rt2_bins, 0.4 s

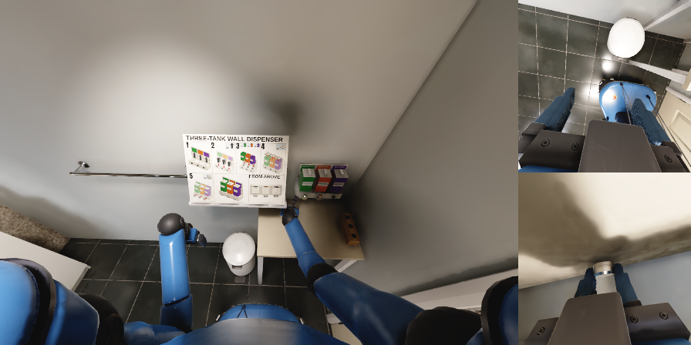R 661 -160 26, 73 -13 -67, 20 98 2, 32. L 382 300 166, 10 0 -99, 0 -100 0, 94. Base. Camera 110 2 925, 68 2 -74, 3 -100 0

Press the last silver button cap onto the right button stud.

0 123 121 132 166 120 89 255 128 128 128 128 128 128 0 128 128 128
